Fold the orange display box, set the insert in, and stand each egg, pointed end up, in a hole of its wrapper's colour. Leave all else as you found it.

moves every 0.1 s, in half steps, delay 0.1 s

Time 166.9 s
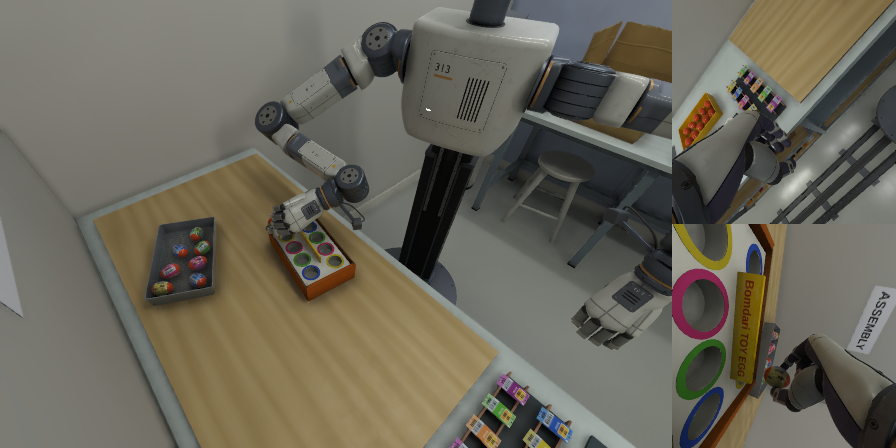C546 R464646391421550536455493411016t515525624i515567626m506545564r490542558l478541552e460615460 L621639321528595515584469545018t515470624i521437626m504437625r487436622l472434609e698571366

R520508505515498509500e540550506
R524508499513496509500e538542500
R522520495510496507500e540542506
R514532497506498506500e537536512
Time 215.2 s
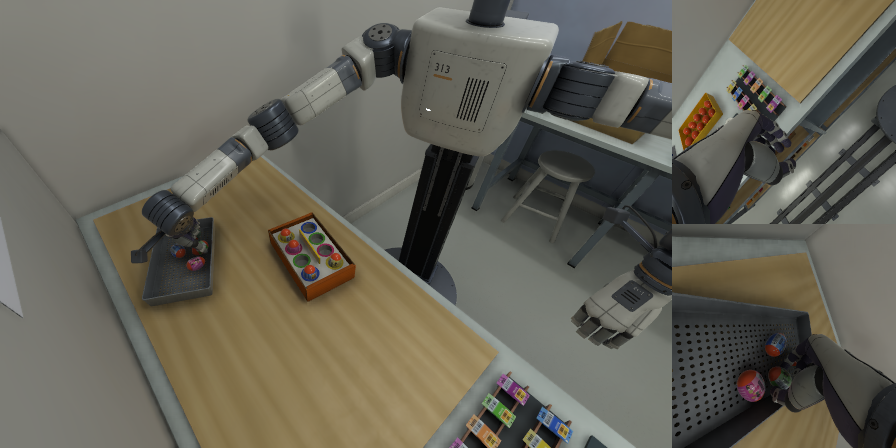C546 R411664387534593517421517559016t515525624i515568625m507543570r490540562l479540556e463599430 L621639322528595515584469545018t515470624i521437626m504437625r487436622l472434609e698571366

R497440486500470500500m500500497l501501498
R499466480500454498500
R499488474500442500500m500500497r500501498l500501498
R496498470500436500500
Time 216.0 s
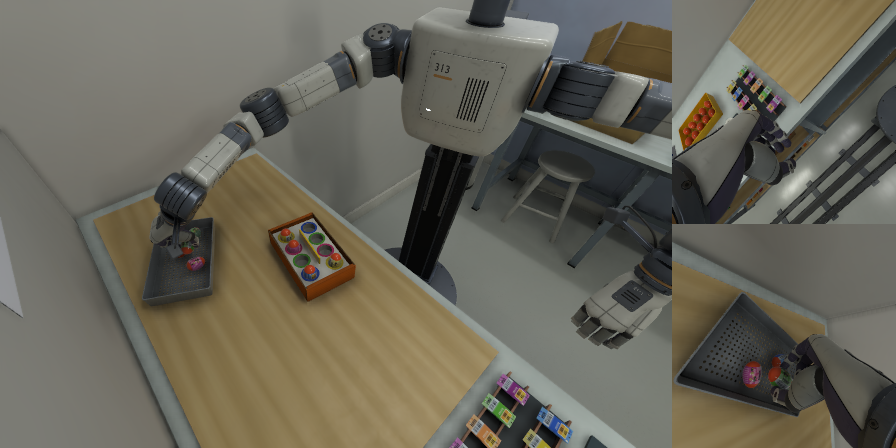C546 R408653378513592536402517491016t515525624i515568625m507544564r490542557l479541552e456597441 L621639322528595515584469545018t515470624i521437626m504437625r487436622l472434609e698571366

R499500476498434500500e484496533
R499500474498434500500e486492533
R497500476498436500500
R497500476500434498500
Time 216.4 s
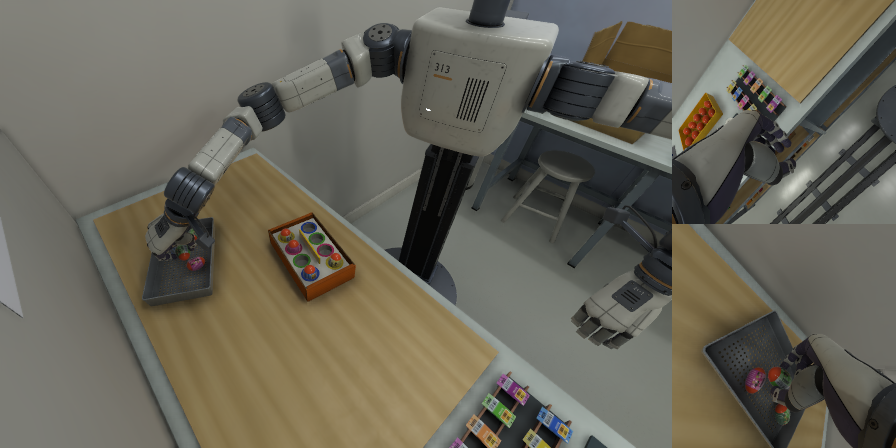C546 R407653373495592538417517447017t515525624i515568625m507544564r490542557l479541552e454596447 L621639322528595515584469545018t515470624i521437626m504437625r487436622l472434609e698571366

R499500476500434498500
R497500476498434500500
R497500478498434500500
R495500480500434500500
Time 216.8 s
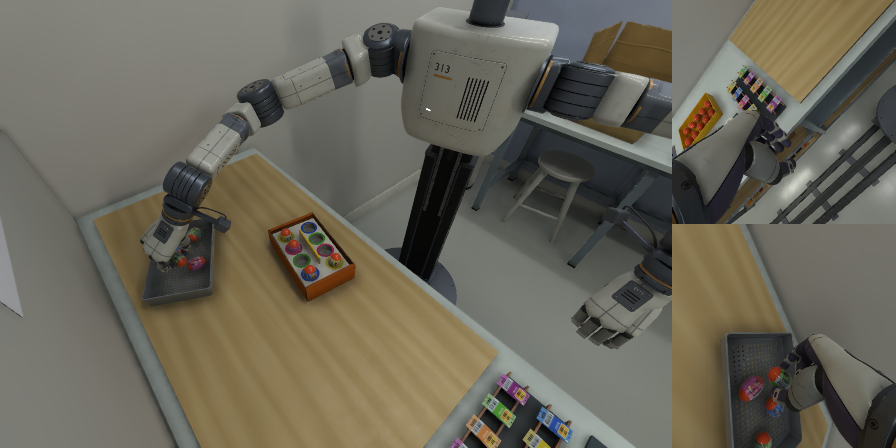C546 R406654368479593531451518415017t515525624i515568625m507544564r490542557l479541552e452596451 L621639322528595515584469545018t515470624i521437626m504437625r487436622l472434609e698571366

R497500478500434500500
R497502478500436500500
R495506480498442500500
R495512484498452500500
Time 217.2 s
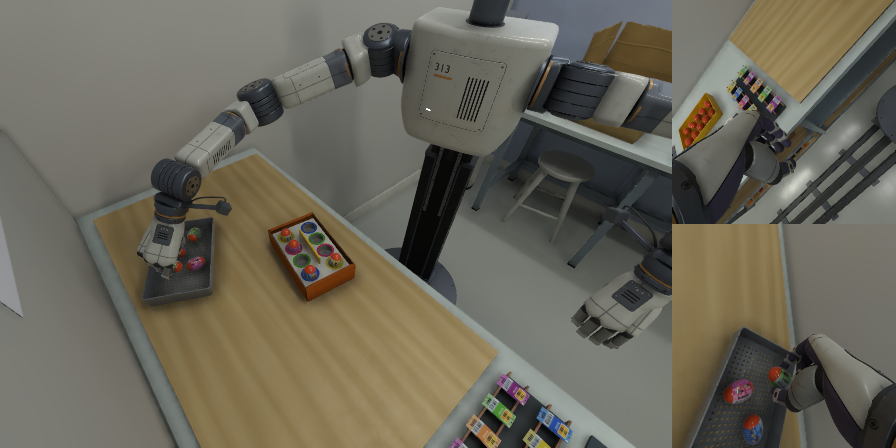C546 R405654363467593519494518402017t515525624i515568625m507544564r490542557l479541552e452596452 L621639322528595515584469545018t515470624i521437626m504437625r487436622l472434609e698571366

R498528492500468500500
R500538498500484500500
R500546500e505512490
R500542500
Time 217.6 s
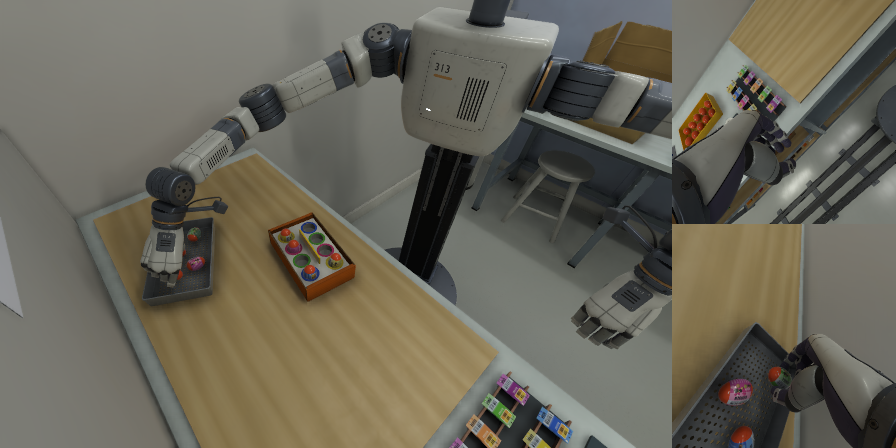C546 R404660361464593511513517402017t515525624i515568625m507544564r490542557l479541552e454598450 L621639322528595515584469545018t515470624i521437626m504437625r487436622l472434609e698571366

R500528500t501507499
Rt501505499i500496499
Rt500502500i500498500
R500500500t500499500i500501500
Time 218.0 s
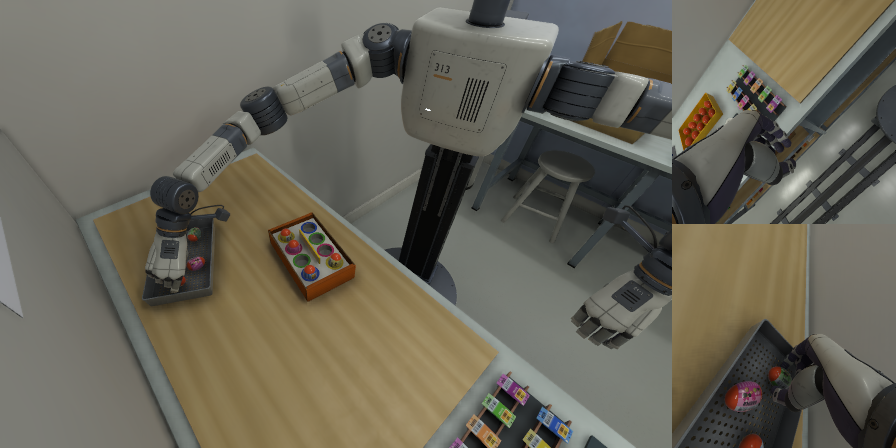C546 R404665361464593511513517402017t515525624i515569625m507544564r490542557l479541552e454599449 L621639322528595515584469545018t515470624i521437626m504437625r487436622l472434609e698571366

Rt500496500i501503500
Rt500495500i501504500
Ri500503500
Ri500502500m500499504r500500502l500499502
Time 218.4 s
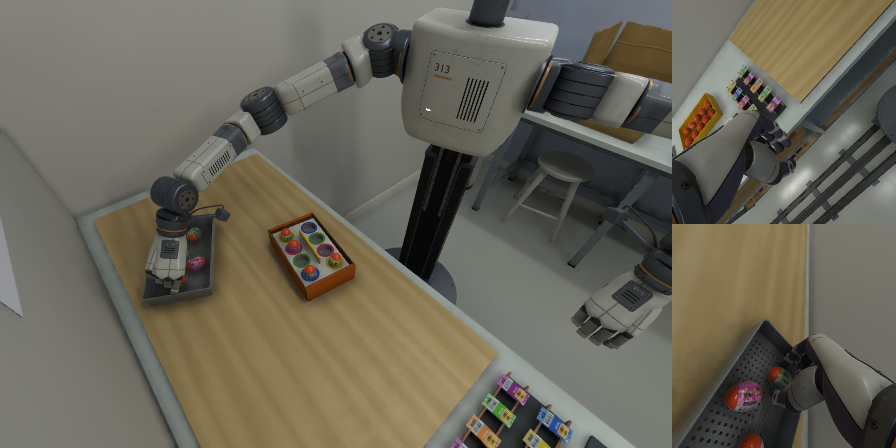C546 R404665361464593511513517402022t515521624i516572625m507544564r490542557l479541552e454599449 L621639322528595515584469545018t515470624i521437626m504437625r487436622l472434609e698571366

Ri499502500m500500506l500500503
Rt500499500m500499506
Rm500500503r500500502l500500502
R500496500
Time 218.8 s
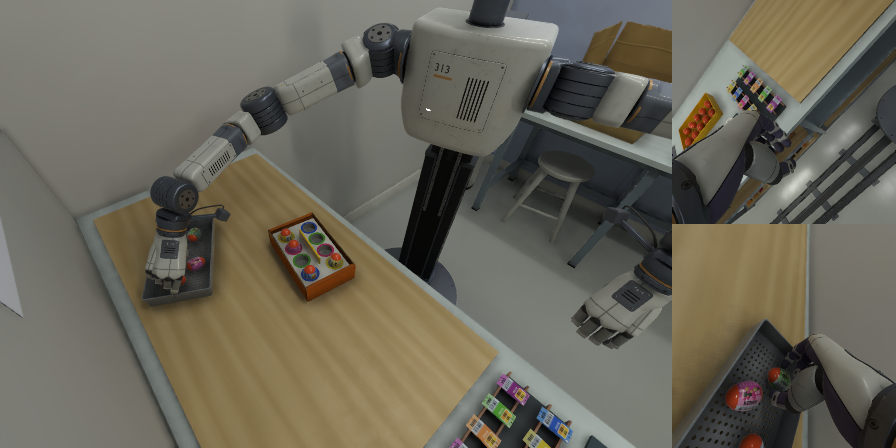C546 R404665361464593511513517402024t515519624i515574625m507543570r490542559l478541555e454599449 L621639322528595515584469545018t515470624i521437626m504437625r487436622l472434609e698571366

R500476500r500500502
R500452500m500500501r500500502l501499502
R498438500m500500502l501499503
R498440500m500500503r499500502
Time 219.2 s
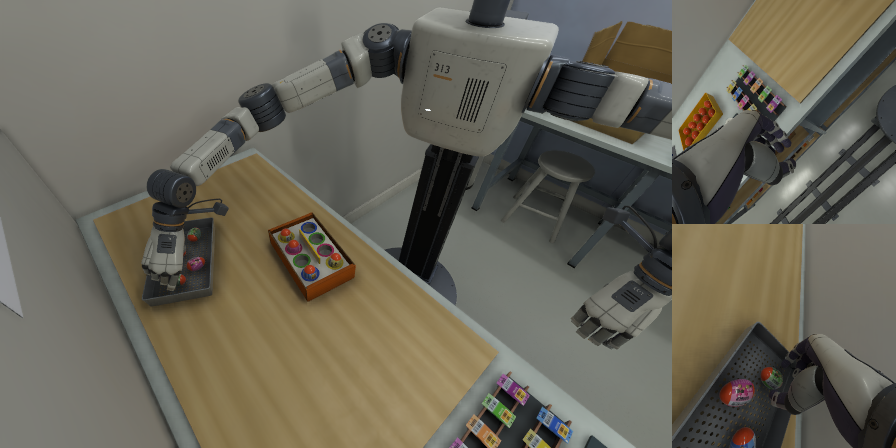C546 R404658361464593511513517402025t515519624i515574625m507543571r490542562l479540557e453598450 L621639322528595515584469545018t515470624i521437626m504437625r487436622l472434609e698571366

R500464500r499500502
R500486500l500499501
Rr500499501
Rm500500501r500499501
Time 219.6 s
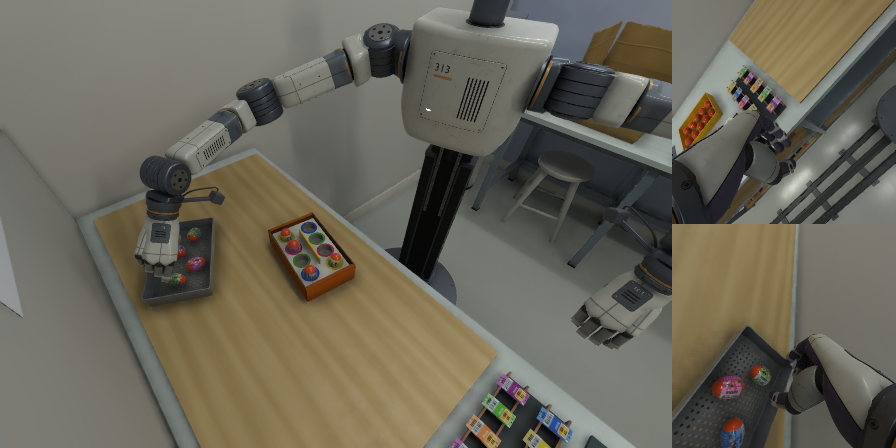C546 R404652361464593511513517402025t515519624i515574625m507543573r490542564l479539559e452595451 L621639322528595515584469545018t515470624i521437626m504437625r487436622l472434609e698571366

hold
Rr500499501
R502498502500512496500
R502494504499536490500r500499501
R500490508499556484500
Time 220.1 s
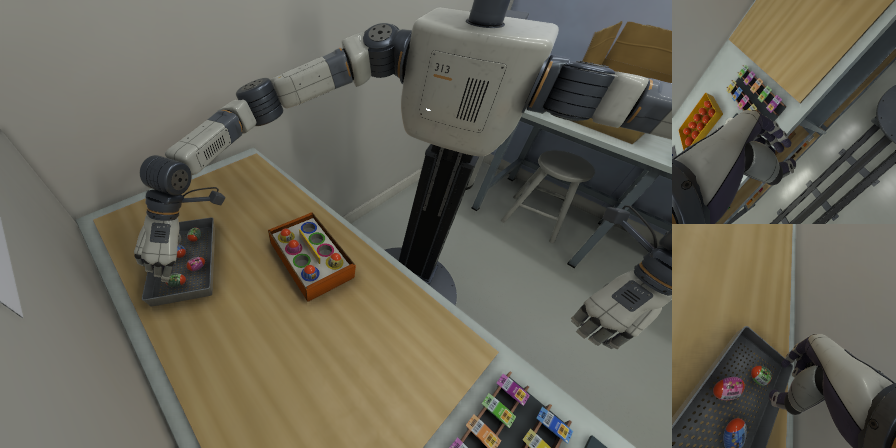C546 R405651361467593513508517402025t515519624i515574625m507543574r490540565l479539559e452595451 L621639322528595515584469545018t515470624i521437626m504437625r487436622l472434609e698571366

R503488510497564482500
R502488508497564482500
R503488510497562484500e498490496
R503488510497562484500e498488492
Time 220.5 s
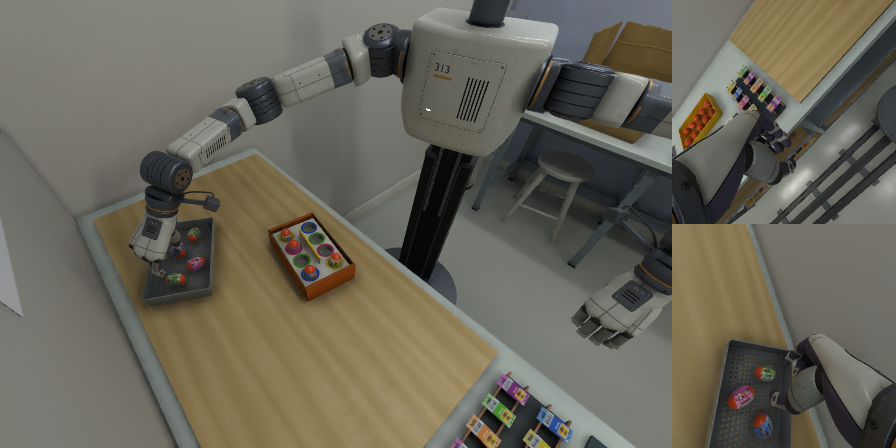C546 R406649364487597522466517407025t515519624i515574625m507543574r490540566l479539559e452594451 L621639322528595515584469545018t515470624i521437626m504437625r487436622l472434609e698571366

R501488512497562482500e500492494
R503490512497564482500e499494486
R501490512499564482500
R503490512497562484500
